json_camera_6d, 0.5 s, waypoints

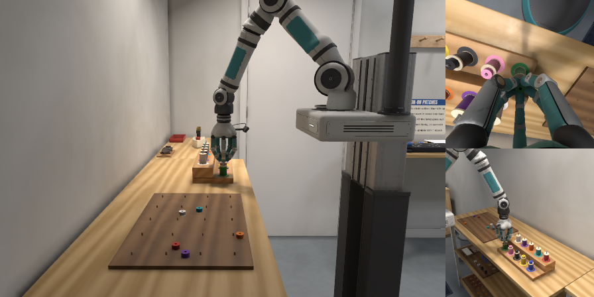R 4 39 1429, 0 98 18, -60 14 -78, 16, tips 0 -14 147, 15 -5 147, 10 14 147, -10 14 147, -14 -4 146. Base. Camera 396, 1 -98 -18
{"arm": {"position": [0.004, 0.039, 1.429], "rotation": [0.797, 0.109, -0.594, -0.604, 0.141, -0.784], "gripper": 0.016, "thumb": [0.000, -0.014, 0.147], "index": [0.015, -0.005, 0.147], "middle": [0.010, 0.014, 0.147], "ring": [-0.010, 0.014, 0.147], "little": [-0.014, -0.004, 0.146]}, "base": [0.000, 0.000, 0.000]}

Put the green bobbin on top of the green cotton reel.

{"arm": {"position": [0.004, 0.051, 1.431], "rotation": [0.797, 0.111, -0.594, -0.604, 0.142, -0.784], "gripper": 0.001, "thumb": [0.000, -0.007, 0.143], "index": [0.007, -0.003, 0.142], "middle": [0.004, 0.006, 0.142], "ring": [-0.003, 0.004, 0.141], "little": [-0.007, -0.001, 0.141]}, "base": [0.000, 0.000, 0.000]}
